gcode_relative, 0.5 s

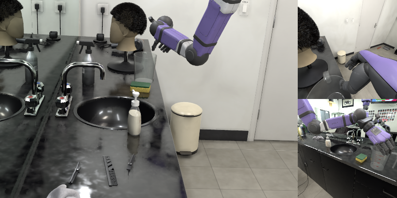R 540 213 178, 41 40 -82, 70 -71 0, 42, tips 15 19 122, 21 76 123, 4 76 123, -12 77 120, -28 78 107. Camera -1613 425 730, 93 -8 -36, -6 -100 6

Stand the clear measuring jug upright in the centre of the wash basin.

G91 G1 X10.2 Y18.2 Z-47.2 A0.0 B0.0 C-0.5 S23.3
M100 (thumb) 0.1 6.7 0.1
M100 (index) -0.1 -8.2 0.0
M100 (middle) 0.0 -7.7 0.0
M100 (ring) 0.0 -8.6 -0.1
M100 (little) 0.0 -9.7 0.2
